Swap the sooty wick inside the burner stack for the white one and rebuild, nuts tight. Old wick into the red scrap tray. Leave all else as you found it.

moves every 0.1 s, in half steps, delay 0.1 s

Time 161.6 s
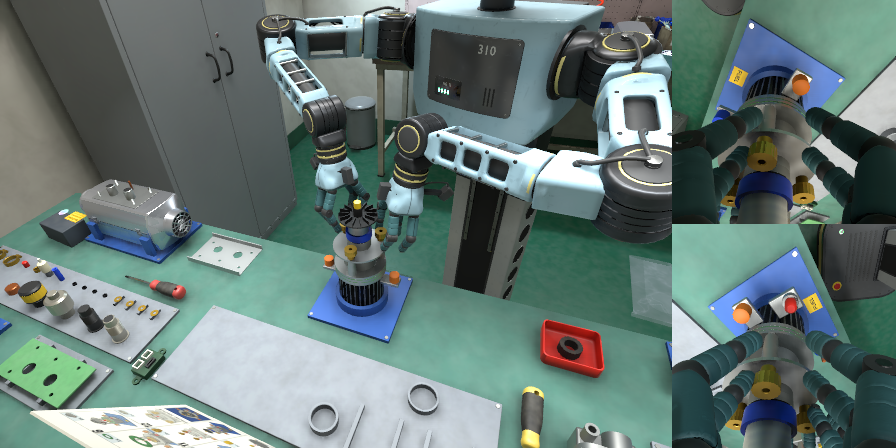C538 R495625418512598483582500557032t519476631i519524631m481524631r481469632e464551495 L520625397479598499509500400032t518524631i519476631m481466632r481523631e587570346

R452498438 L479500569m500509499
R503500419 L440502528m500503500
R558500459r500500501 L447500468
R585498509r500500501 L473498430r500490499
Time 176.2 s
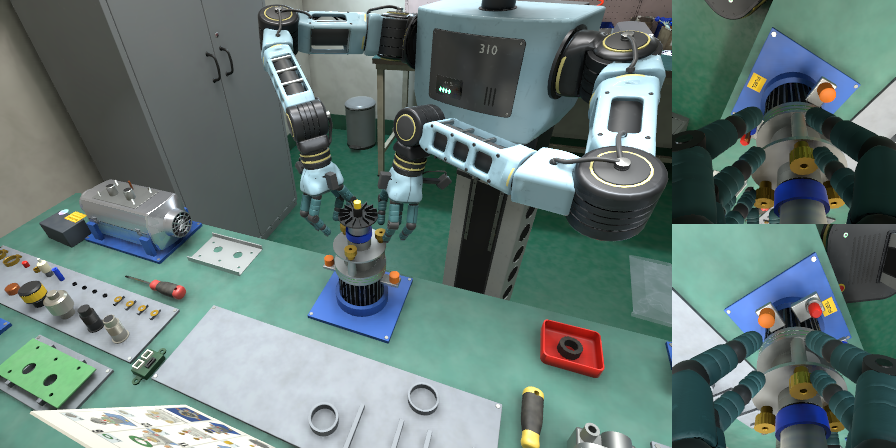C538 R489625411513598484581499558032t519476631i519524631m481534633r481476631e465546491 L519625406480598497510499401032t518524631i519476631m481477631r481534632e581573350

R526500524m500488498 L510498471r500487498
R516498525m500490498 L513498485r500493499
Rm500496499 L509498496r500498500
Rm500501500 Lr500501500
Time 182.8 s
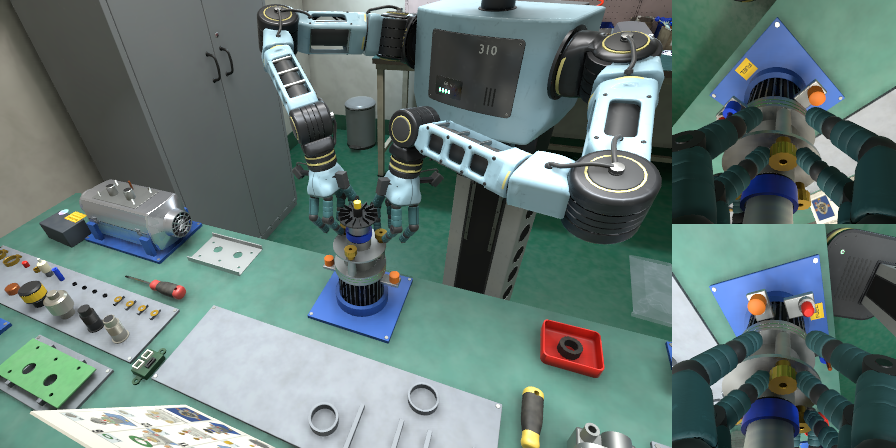C538 R492625412516598487563500578032t519476631i519524631m481517631r481481632e465545489 L519625403481598493537500407032t518524631i519476631m481482631r481517630e580574350

hold
Rm500479490r500522490
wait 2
R505498503500516500500e501490503 L501500498499516502500
R507498504500530500500 L503500495499532502500
R508498507500542500500 L504500493500544500500
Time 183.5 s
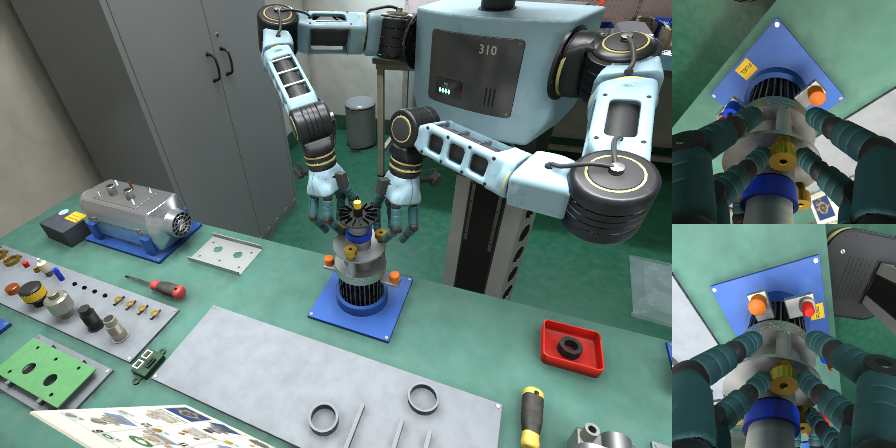C538 R492626412516598487564500577032t519476631i519524631m481517631r481482631e465545489 L519626403481598493535500406032t518524631i519476631m481482631r481517630e581574350

R508498507500546500500 L502500492500548500500
R508498507500548500500 L502498492500550500500
R508498507500550500500 L501498494500550500500
R510498506500550500500 L502498492500550500500
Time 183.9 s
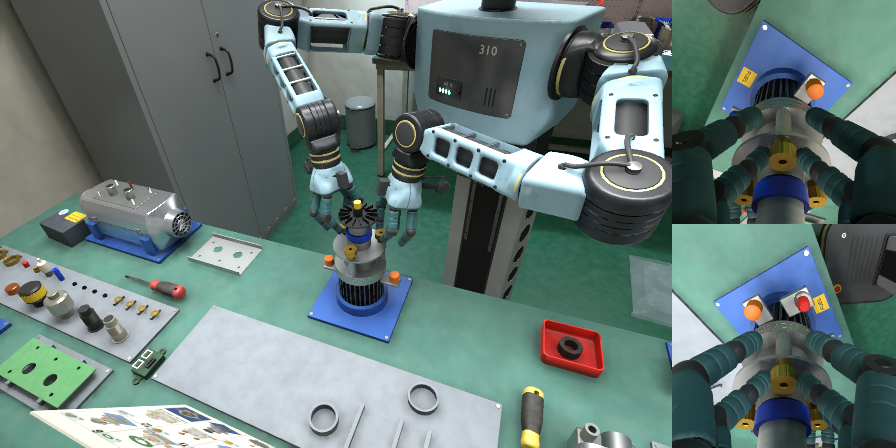C538 R493626413512598484581500559032t519476631i519524631m481517630r481483631e465543490 L519626401479598498510500401032t518524631i519476631m481482631r481517630e584573348

R510498506500550500500 L502498492500550500500e514486492
R511500504500548500500 L500498493499550502500e512482491
R510500503498546499500 L500500493499546502500
R507498504498534499500 L500498496500534500500
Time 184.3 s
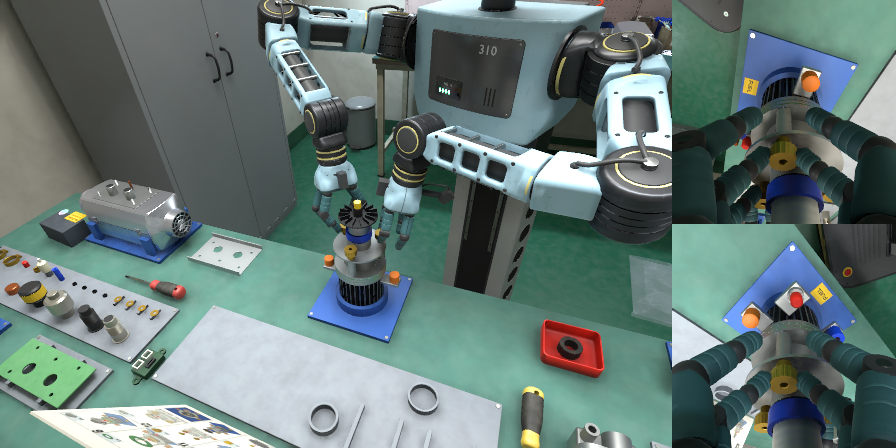C538 R494626414507598481594500534032t519476631i519524631m481517630r481483631e465542490 L519626400480598504482500402032t518524631i519476631m481483631r481516630e586571347

R505498503500520500500
hold
hold
hold
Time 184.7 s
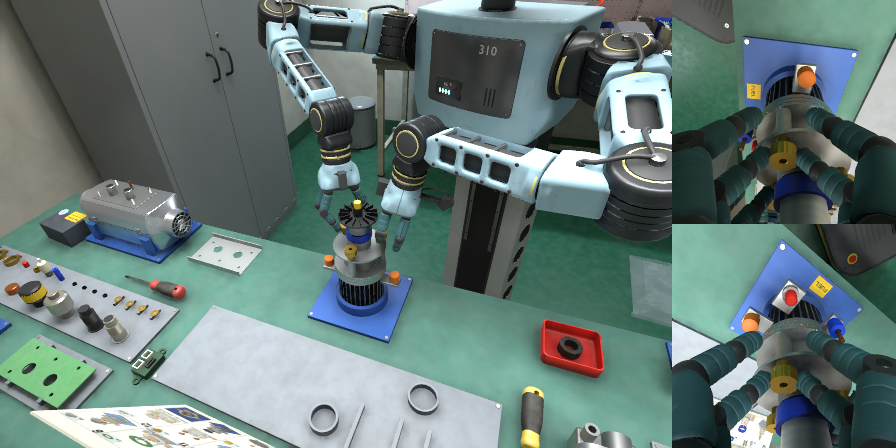C538 R495626414504598480598500520032t519476631i519524631m481517630r481483631e466541490 L518626399481598507468501405032t518524631i519476631m481482632r481516630e587569346

hold
Rm500489496r500511496 Lm500510497r500490496
Rm500501500r500501500 Lm500500499r500499500
Rt500498500i500502500m500502500r500498500 Lt500502500i500498500m500498500r500502500
Rt500495500i500505500m500504500r500496500 Lt500505500i500495500m500496500r500504500
Rm500509500r500490499 Lm500490500r500508500
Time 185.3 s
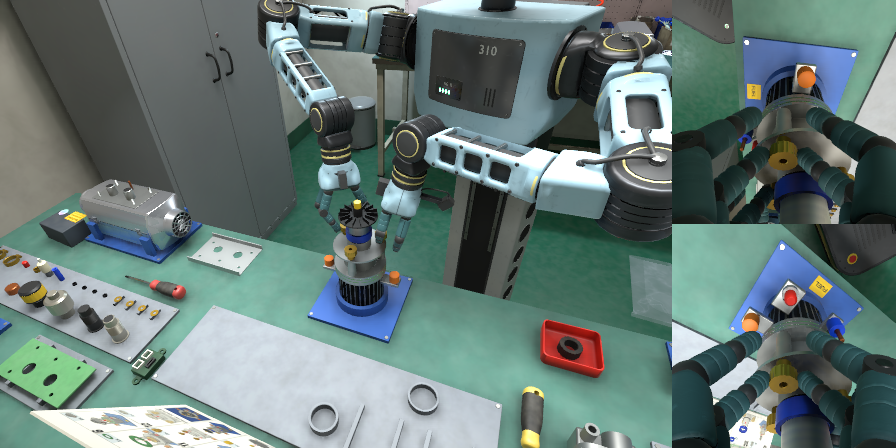C538 R495625414504598480598500520034t519475631i519525631m481519631r481480632e466541490 L519625399481598507468500405034t518525631i519475631m481480632r481519630e587569346

Rt500498500i500502500m500509500 Lt500502500i500498500r500510501
Rr500494500 L502500501m500494499r500507501
Rr500498500 Lm500498499
hold
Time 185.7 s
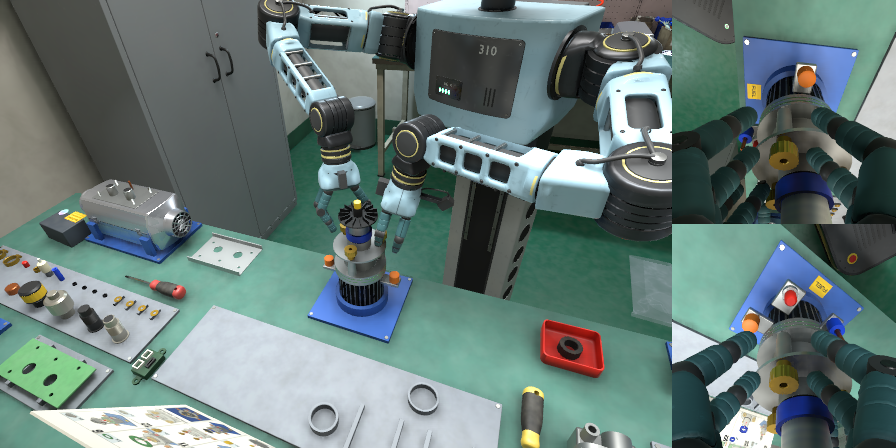C538 R495625414504598480598500519040t519472631i519528631m481528631r481472631e466541490 L518626399481598507468500405040t518528631i519472631m481471631r481528631e587569346

hold
R492498509502490501500t500488500i500512500m500512501r500488500 L513498505498490499500t500512500i500488500m500489500r500512500
R485496519502480501500t500480500i500520500m500520501r500480500 L524496507499480497500t500520500i500480500m500480500r500520500
R478494527503472502500m500518500e498494529 L533494510498472496500r500518500
R476494530505466503500 L539494513499468495500m500489500
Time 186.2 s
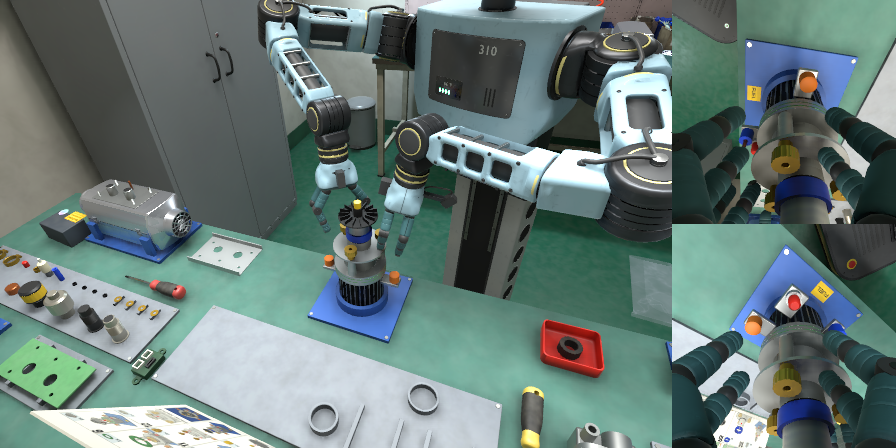C538 R493625416505598481597500526068t519457632i519541631m481541632r481459631e465542491 L521625400481598505474500403067t518543632i519459631m481459631r481541632e588570346

R473494531505464503500 L541494512499466495500
R470492532505464503500 L542494510500466493500
R468488528505464503500 L545488505500466493500
R459482523507462504500 L549478496498468492500
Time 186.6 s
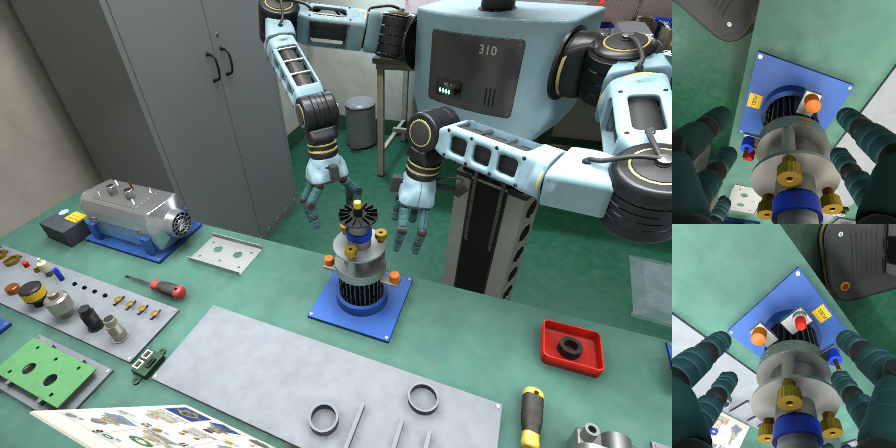C538 R489624421507599485590501545079t519452631i519548631m481548631r481452631e465541496 L527624401483599501493500400079t518548631i519453631m481452631r481548631e589570346

R445462503509462505500 L545456466499484490500
R427440483509464508500 L539436435498502487500
R415420463510466510500 L534420411499518486500
R409410453510466510500 L530412400499526486500
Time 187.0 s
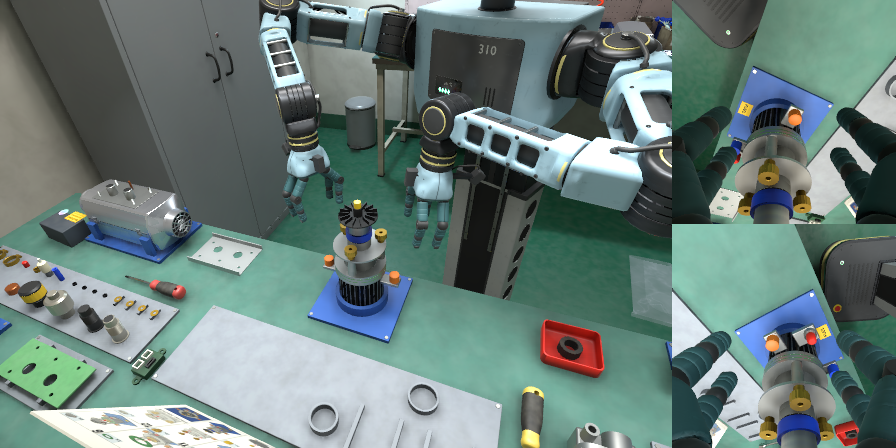C538 R479618421507599491578500562080t519452631i519548631m481548631r481452631e465540499 L534617395489599499501499400079t518548631i519452631m481452631r481548631e594567343

R407406449510468510500 L527410396499530486500
R410410451510470510500 L527412400499530486500
R424422456508474509500 L523424416499526486500
R441438466507480508500e514480451 L519440435499520490500
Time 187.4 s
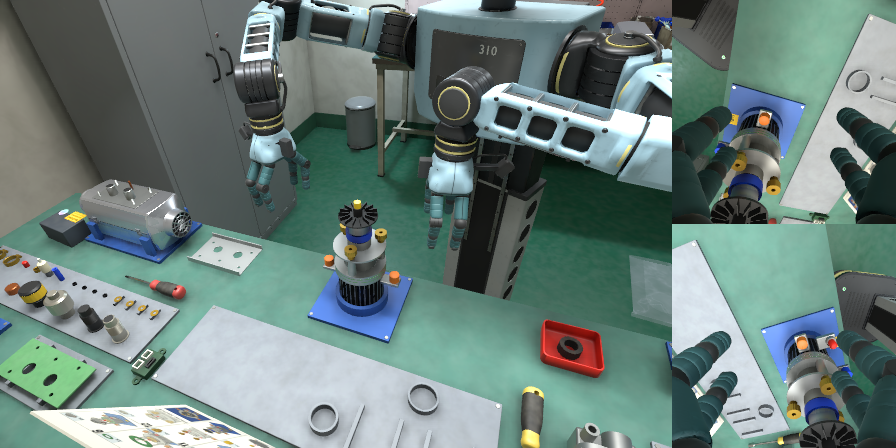C538 R465605414503600497567500574080t519452631i519548631m481548631r481452631e467536492 L538605380495600500487499401079t518548631i519452631m481452631r481548631e605559341

R463462481503488506500e511484465 L511462460
R482480492 L506480481499506497500
hold
hold
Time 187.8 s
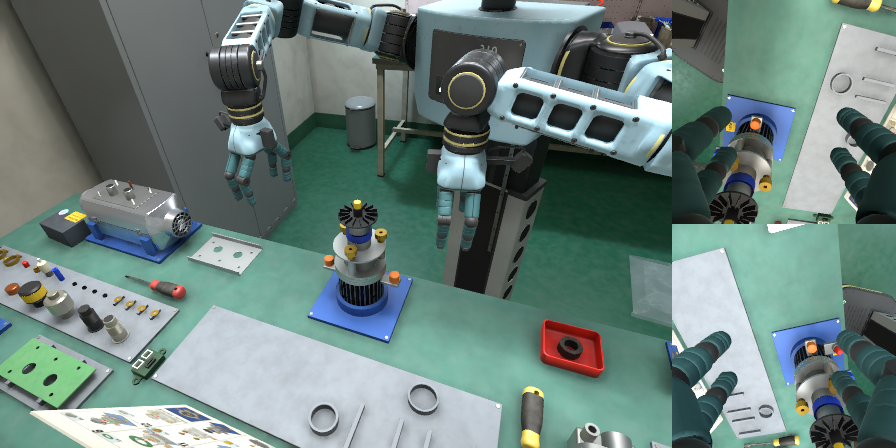C538 R457597410500600500560500580080t519452631i519548631m481548631r481452631e468534485 L540597372499600500479500402079t518548631i519452631m481452631r481548631e609556340

hold
hold
hold
hold
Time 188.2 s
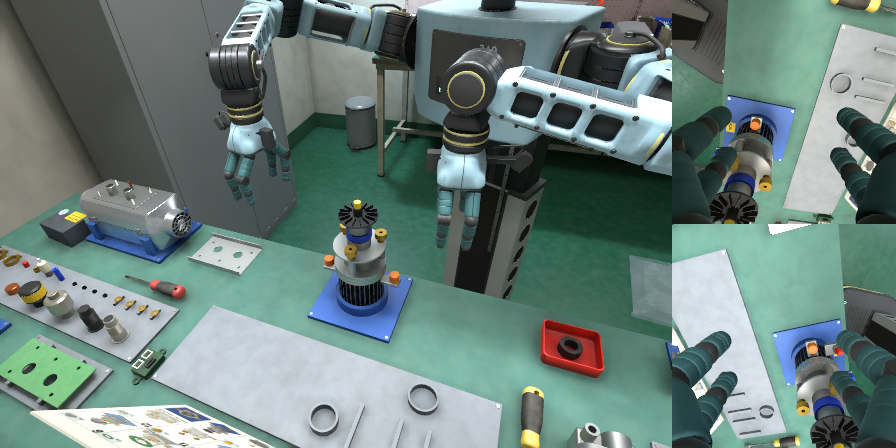C538 R457597410500600500560500580080t519452631i519548631m481548631r481452631e468533485 L540597372500600500478500402079t518548631i519452631m481452631r481548631e609556340

hold
hold
hold
hold
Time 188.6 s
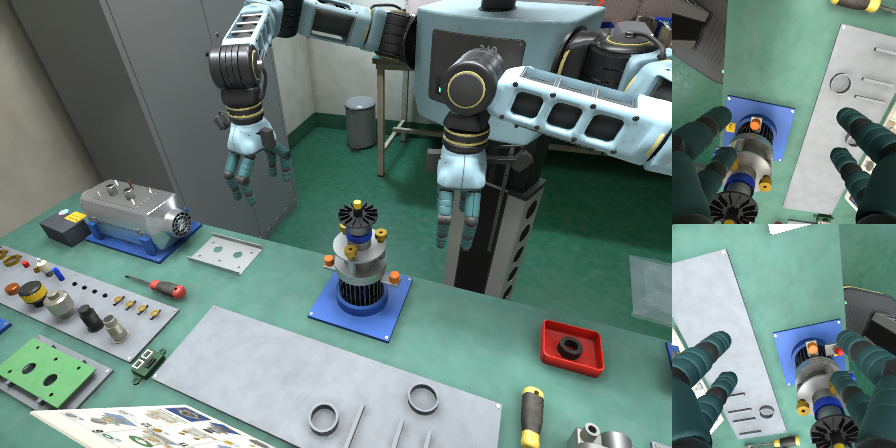C538 R457597410500600500560500580080t519452631i519548631m481548631r481452631e468533485 L540597372500600500478500402079t518548631i519452631m481452631r481548631e608556340

done
